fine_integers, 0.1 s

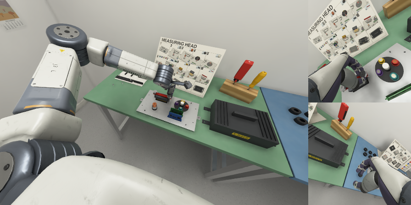R 395 -455 188, 0 0 -100, 98 -21 0, 28, tips 15 26 125, 24 68 125, 7 68 125, -10 40 66, -21 40 60. L 560 116 72, 0 0 -100, -100 2 0, 14, tips 18 -30 124, 23 -63 126, 5 -55 124, -10 -42 57, -22 -41 51. Base. Head 23 49. Camera 122 31 507, 60 26 -76, 39 -92 0
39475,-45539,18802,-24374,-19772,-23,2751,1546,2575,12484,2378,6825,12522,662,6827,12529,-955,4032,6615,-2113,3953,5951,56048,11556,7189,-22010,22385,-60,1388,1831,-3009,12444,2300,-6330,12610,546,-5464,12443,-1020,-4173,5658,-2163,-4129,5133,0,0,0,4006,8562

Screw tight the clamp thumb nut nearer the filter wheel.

39484,-45592,18740,-24369,-19771,-24,2758,1507,2554,12482,2376,6830,12520,660,6833,12526,-957,4037,6618,-2095,3952,5961,56149,11325,7188,-20810,23508,-62,49,1433,-5709,11294,2150,-4480,11860,546,-4864,12091,-1017,-4271,5610,-2096,-4053,5202,0,-2,-2,3977,8562
